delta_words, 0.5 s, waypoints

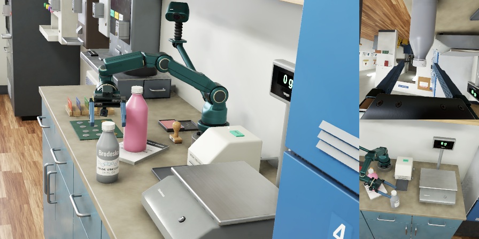R -179 501 1510, 15 34 -93, 99 0 16, 80. Camera 680, 2 30 95, 100 -6 0

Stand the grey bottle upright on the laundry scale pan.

R right 5 down 14 near 29 tipaway 0
